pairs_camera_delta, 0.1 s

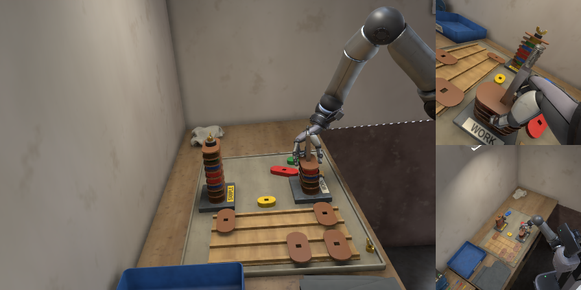R 276 51 1139, 11 99 -6, -99 11 8, 38, tips 12 4 105, 12 74 105, 5 36 62, -8 34 55. Base. Camera 622, -11 -92 -38

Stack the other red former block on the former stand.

position x=+0 y=-1 z=+0 grip=-1 thumb thumb_x=+0 thumb_y=+0 thumb_z=+0 index index_x=+0 index_y=+0 index_z=+0 middle middle_x=+0 middle_y=+0 middle_z=+0 ring ring_x=+0 ring_y=-1 ring_z=+0
